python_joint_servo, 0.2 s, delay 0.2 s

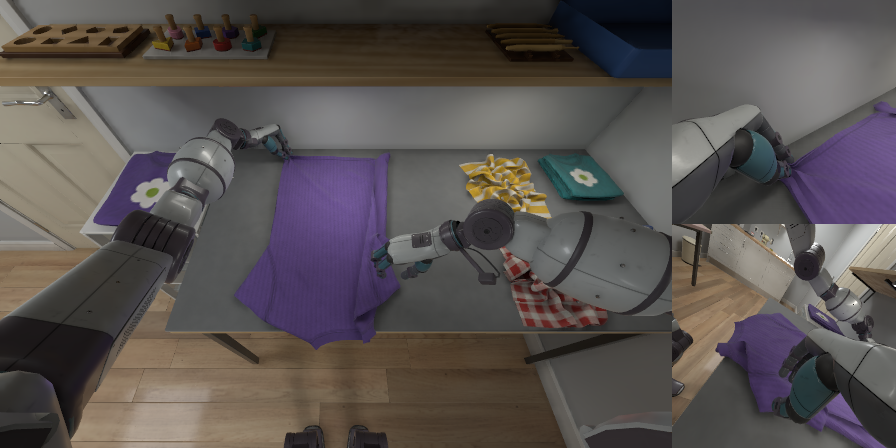R joints 52 66 -63 125 86 -44 -39, 446 -149 874, 1 12 -99, 13 98 12, 36, tips 21 30 153, 30 87 155, 6 86 154. L joints 66 17 -26 39 79 -47 -33, 960 187 828, 7 -49 -87, -92 30 -24, 0, tips 19 -48 154, 31 -61 154, 6 -63 156. Torso joints 524. Base. Head 0 54. Camera 155 0 1489, 58 0 -81, 0 -100 0
right.servo_j([0.900, 1.150, -1.103, 2.181, 1.494, -0.775, -0.685])
right.gripper.move(0.036)
right.move_thumb(0.021, 0.030, 0.153)
right.move_index(0.030, 0.087, 0.155)
right.move_middle(0.006, 0.086, 0.154)
left.servo_j([1.148, 0.305, -0.447, 0.684, 1.381, -0.825, -0.569])
left.gripper.move(0.000)
left.move_thumb(0.019, -0.048, 0.154)
left.move_index(0.031, -0.061, 0.154)
left.move_middle(0.006, -0.063, 0.156)
torso.move(0.524)
base.move(0.000, 0.000, 0.000)
head.move(0.000, 0.948)

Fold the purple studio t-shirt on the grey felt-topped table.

right.servo_j([0.862, 1.117, -1.121, 2.121, 1.479, -0.744, -0.735])
right.move_middle(0.006, 0.086, 0.155)
left.servo_j([1.148, 0.305, -0.447, 0.685, 1.381, -0.825, -0.569])
left.move_thumb(0.023, -0.069, 0.147)
left.move_index(0.029, -0.048, 0.149)
left.move_middle(0.006, -0.055, 0.152)
head.move(0.000, 0.947)
